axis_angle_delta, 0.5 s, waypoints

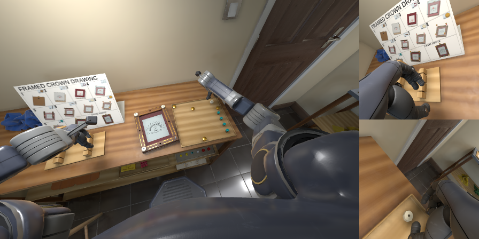R 607 -363 858, 0 0 -100, 32 -95 0, 23, tips 17 21 107, 16 73 108, 6 43 74, -10 40 66, -22 39 60. L 373 310 1001, 0 0 -100, -87 -50 0, 35, tips 15 -22 124, 24 -71 125, 7 -72 125, -10 -40 66, -21 -39 60. Base. Head -13 57. Camera 101 -15 1467, 52 -12 -84, -22 -97 0

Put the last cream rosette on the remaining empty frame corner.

right position: -0.1 -0.6 -6.0; rotation: -0.05 -0.06 -1.00 0.5; gripper: 2.3; thumb: 0.0 0.0 0.0; index: 0.0 0.0 -0.1; middle: 0.0 0.0 0.0; ring: 0.0 0.0 0.0; little: 0.0 0.0 0.0
left position: 0.0 0.0 0.0; gripper: 3.5; thumb: 0.0 0.0 0.0; index: 0.0 0.0 0.0; middle: 0.0 -0.1 0.0; little: 0.0 0.0 -0.1
base: 0.0 0.0 0.0
head: 0.1 -0.1
